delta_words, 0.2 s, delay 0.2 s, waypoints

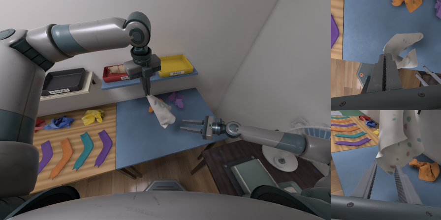R 108 584 343, -89 34 31, 34 0 94, 40. L -91 365 394, -5 100 7, 85 1 52, 3. Base. Head 0 52. Camera 807, 0 79 62, 100 0 0

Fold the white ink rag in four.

R right 3 tipaway 0 L right 4 tipaway 0 open 3 B500501500 E500500
